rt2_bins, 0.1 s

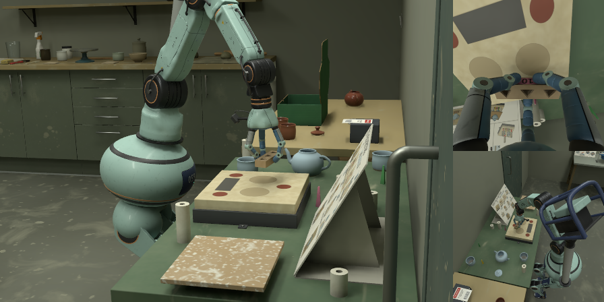R 357 -264 903, 5 0 -100, 70 72 4, 34, tips 0 -23 145, 17 7 144, -29 15 147. Base. Camera 681 -2031 1362, -24 94 -24, 97 23 -3

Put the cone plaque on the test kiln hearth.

0 110 121 125 128 127 137 221 128 128 128 129 127 128 128 128 128 128 128 128
